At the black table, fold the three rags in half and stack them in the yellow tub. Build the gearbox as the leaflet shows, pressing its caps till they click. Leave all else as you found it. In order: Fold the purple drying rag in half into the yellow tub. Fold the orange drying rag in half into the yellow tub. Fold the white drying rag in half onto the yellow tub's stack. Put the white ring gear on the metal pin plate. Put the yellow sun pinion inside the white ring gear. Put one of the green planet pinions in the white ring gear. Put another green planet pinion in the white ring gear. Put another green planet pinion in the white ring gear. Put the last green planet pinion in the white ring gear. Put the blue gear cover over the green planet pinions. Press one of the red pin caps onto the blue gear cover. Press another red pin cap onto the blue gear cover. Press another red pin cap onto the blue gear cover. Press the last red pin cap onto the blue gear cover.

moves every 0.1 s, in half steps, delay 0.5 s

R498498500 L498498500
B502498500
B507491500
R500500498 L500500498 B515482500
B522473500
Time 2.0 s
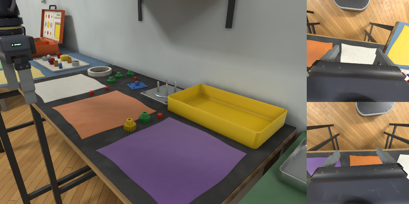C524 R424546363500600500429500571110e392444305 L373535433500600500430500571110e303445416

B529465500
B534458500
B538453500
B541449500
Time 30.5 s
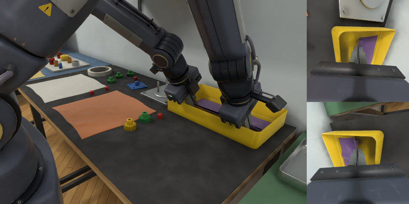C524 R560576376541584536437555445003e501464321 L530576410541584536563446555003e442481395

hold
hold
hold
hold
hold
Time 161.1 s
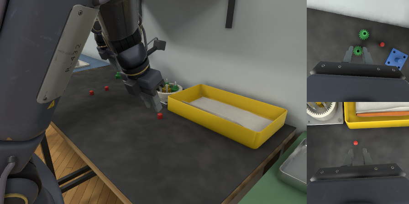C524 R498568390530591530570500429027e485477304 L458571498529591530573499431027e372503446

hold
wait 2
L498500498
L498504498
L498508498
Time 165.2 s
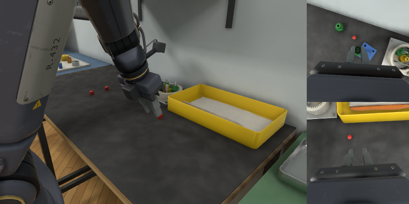C524 R497568382530591530570500429027e480475297 L475559474524591535581501441016e385494438

R499498492 L562498433500498500500e564520478
R499498494 L562498435e567520474
R497498494 L562498437e567518470
R497500494 L560500439e561520467
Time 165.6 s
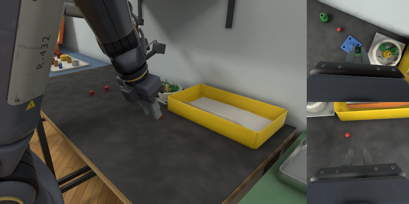C524 R497568380530591530570500429027e478474295 L487559459521591536585501448016e397494433

R499500494 L547502452
R498498496 L531504467
L514502483
hold
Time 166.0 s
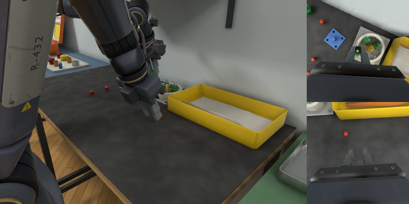C524 R497568378530591530570501429027e476473293 L502559444520591537586501450016e413498427

hold
hold
hold
hold
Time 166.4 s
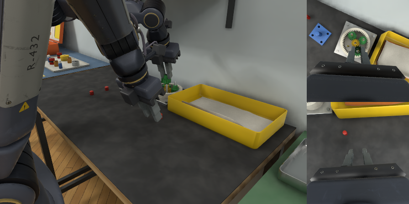C524 R497568377530591530570501429027e475473292 L511559435521591537586501450016e421501422

L496500502
hold
hold
L498498500
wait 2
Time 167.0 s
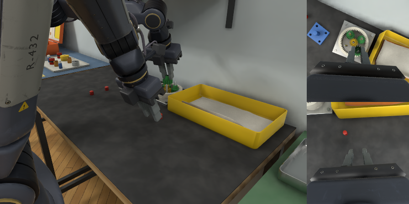C524 R497568377530591530570501429027e476473292 L511560435521591537586501450016e421500422

L496502498500500498500
L496506498
L496508500
L498508500
L498510500
L498510500
L498510500
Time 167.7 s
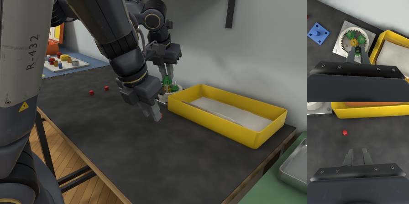C524 R497568377530591530570501429027e476473292 L510560435521590537586500450016e420500423

L498508500
L498508500
L498508500
L498508500
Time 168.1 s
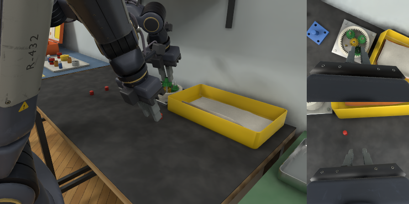C524 R497568377530591530570501429027e476473292 L510562435521590537586500450016e420501423

L498508498
L498510498
L498510500
L498508500
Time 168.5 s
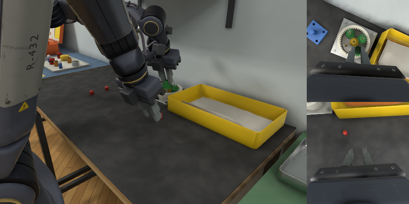C524 R497568377530591530570501429027e476473292 L510564435521590537586500450016e421501424

L498508500
L498508498
L498510500
L498510500
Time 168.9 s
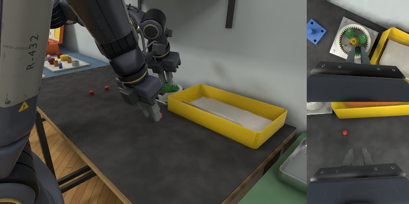C524 R497568377530591530570501429027e476473292 L510566435521590537586500450016e421502424

L498510500
L498508500
L498508500
L498510500
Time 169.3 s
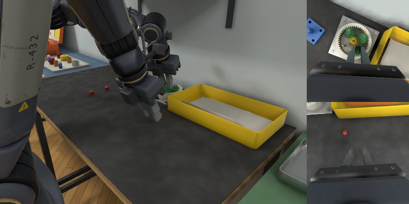C524 R497568377530591530570501429027e476473292 L510569435521590537586500450016e421502424

L498510500
hold
L498498500
hold
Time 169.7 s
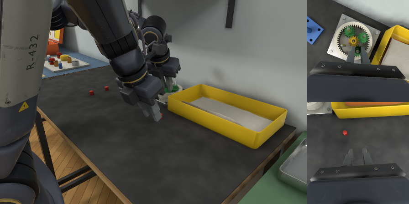C524 R497568377530591530570501429027e476473292 L510571435521590537586500450016e421503424

hold
hold
hold
hold
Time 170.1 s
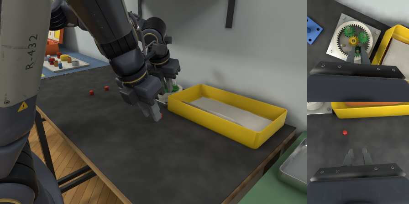C524 R497568377530591530570501429027e476473293 L510572435522590537586500450016e422503424

L498498500500500500511
hold
hold
hold
L498500498
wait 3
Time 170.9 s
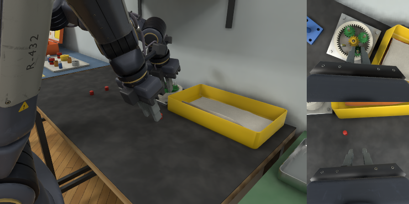C524 R497568377530591530570501429027e476473292 L510572435521591537586500450021e422503424

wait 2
L498498498
L496494498
L496486496
L497476494
L497472492
L497468490
L497468486
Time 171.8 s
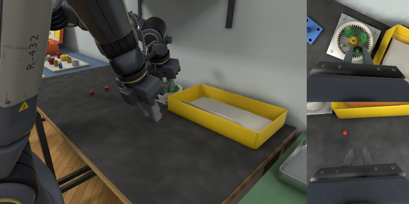C524 R497568377530591530570501429027e476473292 L510572435521590537586500450027e422503424

L497472486
L496482498
hold
hold
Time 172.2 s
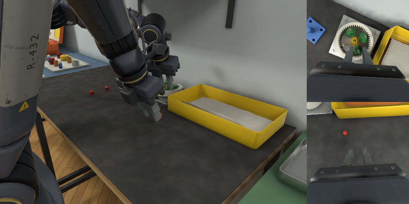C524 R497568377530591530570500429027e475473292 L509568435521590538587501450026e420501424

hold
L485494513500504498500
L473492530502508498500
L457490548502510498500
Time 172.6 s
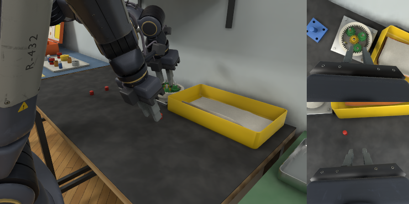C524 R497568377530591530570501429027e476473292 L509563433521590537586500449027e420500423

L453490556502512498500
L450492566502512496500
L453494570502510498500e443496535
L457498572502506498500
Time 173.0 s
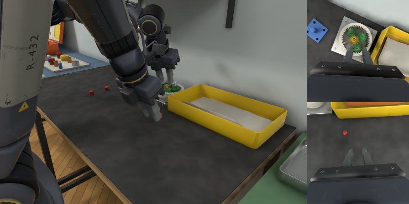C524 R497568377530591530570501429027e476473292 L509563434522590537586500449027e419499423

L459500575502504498500
L461502575502504498500
L463500575
L463500575502502498500
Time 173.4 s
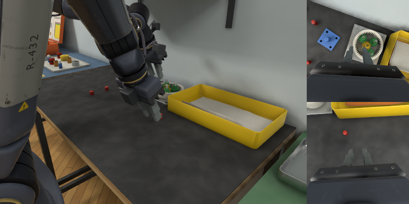C524 R497568377530591530570501429027e476473292 L498561447527589536581499441027e404495431

L465502575
L463504577
L465504577502500498500
L465502575e474520524
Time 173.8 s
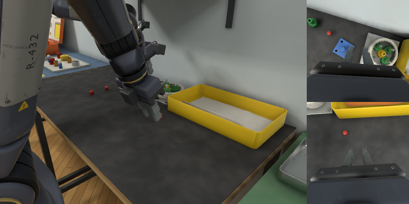C524 R497568377530591530570501429027e476473293 L491562461529588537579500439027e397496435

L465502577502502498500
L465506575
L465508575502502498500
L467514571
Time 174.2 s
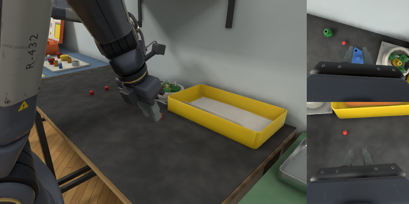C524 R497568377530591530570501429027e476473293 L484562477530588537578499438027e391497439

L470520566
L482528539502500500500
L491532513
L498520498
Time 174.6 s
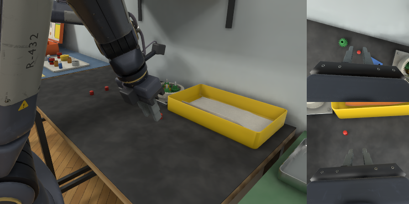C524 R497568377530591530570500429027e476473293 L476564495531587538578499437027e385503444

hold
hold
hold
hold
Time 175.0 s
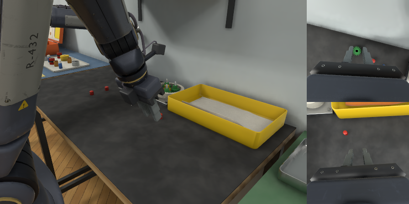C524 R497568377530591530570500429027e476473293 L471568506532587538577499437027e383506447

hold
L500498498
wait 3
L500500498
L498504498
L498508498
L498508498
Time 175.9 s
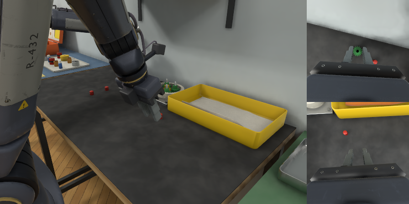C524 R497568377530591530570500429027e476473293 L471571506532587538577500437027e383507447

L500508498
L500508498
L498508498
L498508498
L498506498
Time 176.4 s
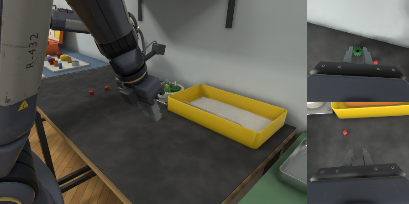C524 R497568377530591530570500429027e476473293 L471572506532587538577500437027e383507448

hold
hold
hold
L500498498500500498473
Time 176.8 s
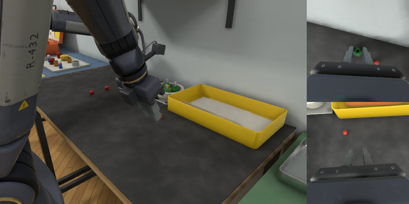C524 R497568377530591530570500429027e476473293 L471574506532587539577500437027e384508448

hold
hold
hold
hold
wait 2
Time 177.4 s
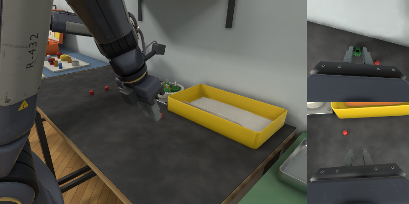C524 R497568377530591530570500429027e476473293 L471575505532587538577500437027e383508448

hold
L499478494
L497458490
L498436480502502500500
L501434470500504502500e491476485
L515446449500512500500e493480487
L528466432500520500500
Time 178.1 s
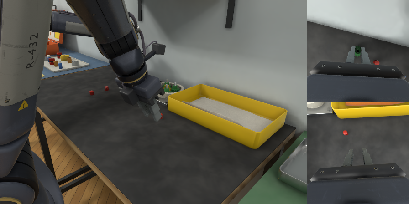C524 R497568377530591530570500429027e476473293 L471575505532586538577499437016e383508448

L537482419500524500500
L539490419500524500500
L539496419500524500500
L537494419500524500500
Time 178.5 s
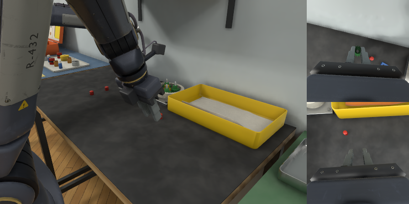C524 R497568377530591530570500429027e476473293 L471564502533586538576500436016e382503445

L539492419500524500500
L539494421500522500500
L541496421498516500500
L541496421498512500500e531502495
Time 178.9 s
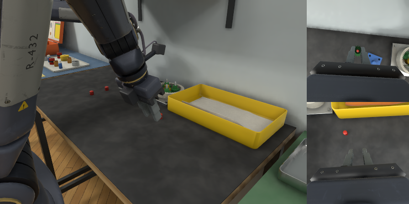C524 R497568377530591530570500429027e476473292 L478560487538586533566500425016e382500443

L541498423e535502491
L541500425e541498486
L543500426e546496480
L543498430e546498480
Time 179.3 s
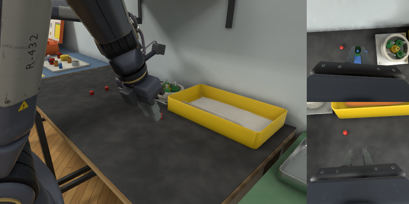C524 R497568377530591530570500429027e476473293 L486559471543586526552500415016e385498441

L533502443
L522504462
L508502483
hold
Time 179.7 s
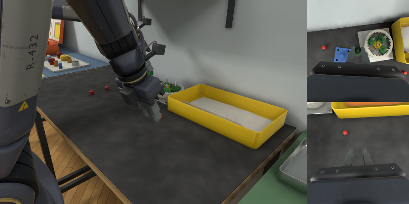C524 R497568377530591530570500429027e476473293 L495559455544587523548499412016e392498439

L498498498
hold
R500498502500500500540 L498498500
R501494512500504500540 L485498513
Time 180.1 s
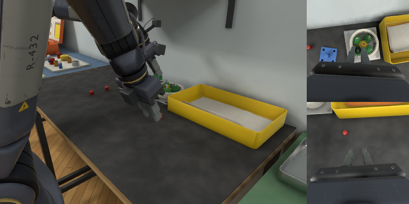C524 R497568377530591530570500429027e476473292 L503559444544587524548500412016e399497435

R504488524500508500540 L469496527
R505484539500512500540 L454496542500502498500
R507480551500516500540 L443496553
R510482563500520500540 L436496559500496500500
R516482572500524500536 L437496557500488500500
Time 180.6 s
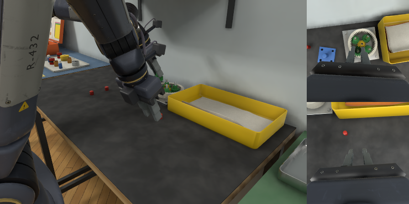C524 R497567377530591530570501429027e476473293 L503559443544587523548499412016e400497435

R517488576498526500500 L443498551500482500500
R517492576498526500500 L450498546500478500500e468492499
R515494578500526502500 L452500544500476500500
R517494580500528502500 L450500544500474500500
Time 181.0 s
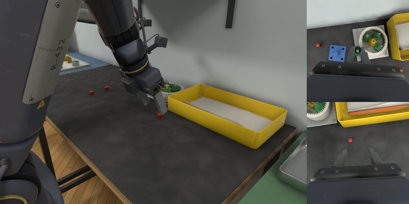C524 R499564388533591526561501421076e483476302 L491559454545586524548499412016e388495438

R517494580500526500500 L452498542500474500500
R517496578500526500500 L452500540500474502500
R517496576502528502500 L454500538502478502500
R521496578502528502500 L457500536502482500500
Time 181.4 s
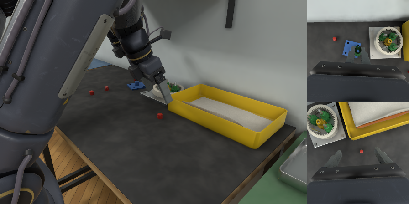C524 R503562405536591518545500411098e489482320 L480559464541586530560499420016e380493437

R527496577500528502500 L463498529500488500500
R529498575500528500500 L470500523
R530508571502528500500 L474502520
R526518563502526500500 L478500516
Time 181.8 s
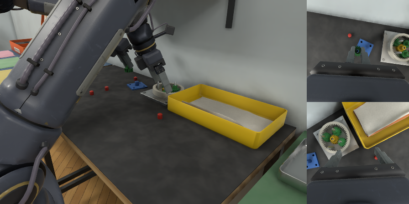C524 R506561419538592511529500404098e489487334 L472559472535586536572499431016e377491435

R517528536502516500500 L485498509
R507530511
R502518496
hold
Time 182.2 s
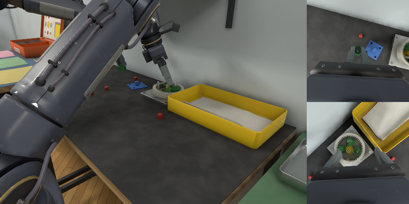C524 R511561436538593503509500400098e486498353 L464560478532586538577499436016e373489434

R500500498500500500500
hold
hold
hold
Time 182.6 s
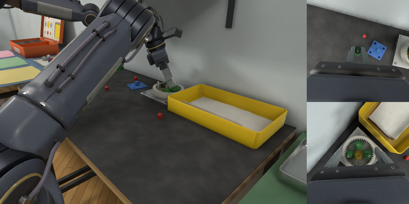C524 R514567442537593500499500400098e483508364 L462560480532586538577499436016e370489434

hold
hold
R500498496
hold
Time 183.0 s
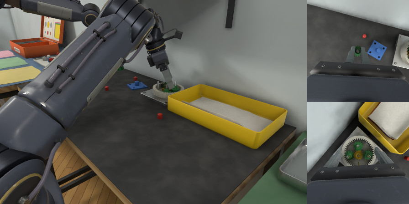C524 R514568442537593500499500400098e483508364 L462560480532586538577499436016e371489434

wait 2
R500500496
R500504496
R500506496
R500508496
R500508496
R500506496
R500506498
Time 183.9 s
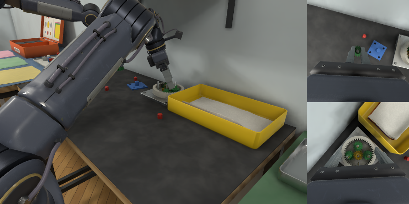C524 R514568442537593500499500400098e484508364 L462560480532586538577499436016e371489434

R500508498
R498508498
R498508498
R498510496
